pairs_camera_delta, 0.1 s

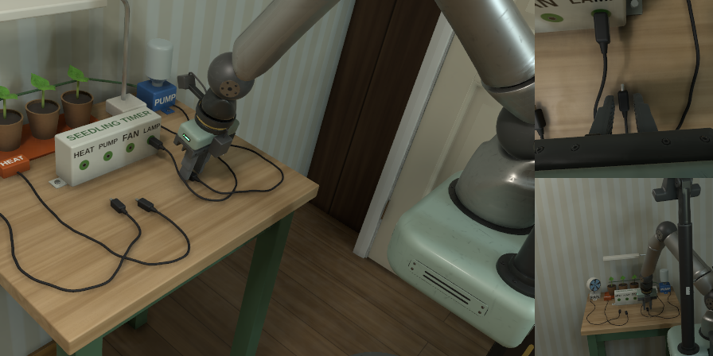R -142 -17 1035, -37 67 65, 61 -35 71, 25. Camera 1390, 18 -81 -56

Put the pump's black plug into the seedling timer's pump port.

position x=-1 y=+6 z=+4 rotation rx=+0.0 ry=-0.1 rz=+0.1
